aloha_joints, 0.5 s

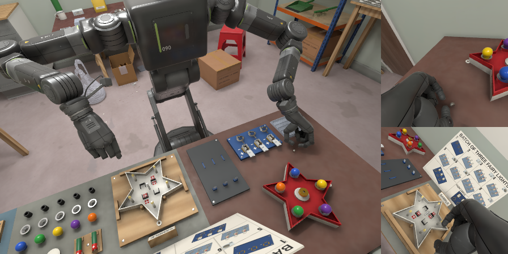R joints 79 88 -78 126 75 -54 23, 397 -328 952, 0 0 -100, 94 34 0, 17, tips 15 24 124, 15 69 125, 7 43 74, -10 40 66, -21 39 60. L joints 53 56 -74 104 21 -63 116, 538 285 797, 30 -30 -91, -70 -71 0, 4, tips 17 -33 107, 18 -61 108, 6 -44 74, -10 -40 66, -21 -39 60. Torso joints 280. Base. Camera 817 -205 1420, -65 20 -74, 37 93 -8
[0.933, 0.974, -1.290, 1.809, 0.372, -1.105, 2.026, 0.04, 0.017, -0.033, 0.107, 0.018, -0.061, 0.108, 0.006, -0.044, 0.074, -0.010, -0.040, 0.066, -0.021, -0.039, 0.060, 1.370, 1.538, -1.354, 2.207, 1.312, -0.942, 0.397, 0.17, 0.015, 0.024, 0.124, 0.015, 0.069, 0.125, 0.007, 0.043, 0.074, -0.010, 0.040, 0.066, -0.021, 0.039, 0.060, 0.280, 0.000, 0.000, 0.000]

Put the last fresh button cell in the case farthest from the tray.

[0.931, 0.918, -1.290, 1.755, 0.355, -1.111, 2.031, 0.00, 0.017, -0.035, 0.106, 0.018, -0.058, 0.107, 0.006, -0.043, 0.073, -0.010, -0.040, 0.065, -0.021, -0.039, 0.059, 1.370, 1.538, -1.354, 2.207, 1.312, -0.942, 0.397, 0.17, 0.015, 0.025, 0.124, 0.015, 0.069, 0.125, 0.007, 0.043, 0.074, -0.010, 0.040, 0.066, -0.021, 0.039, 0.060, 0.280, 0.000, 0.000, 0.000]
